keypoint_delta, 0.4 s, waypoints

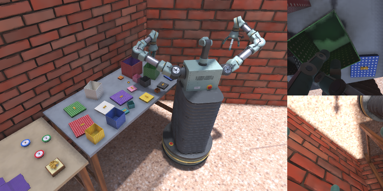R 857 810 1728, 0 100 0, -100 0 -9, 142, tips 0 -82 147, 71 41 147, -71 41 147. L 87 919 1694, 0 100 0, 43 0 90, 26, tips 0 -34 130, 13 -12 155, -10 -5 155. Base. Camera 1936, 0 64 77, 100 1 0

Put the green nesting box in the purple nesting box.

R500500500500500500500500500 L504502500503501503500501494t500500500i500500500m495497501 B500500500
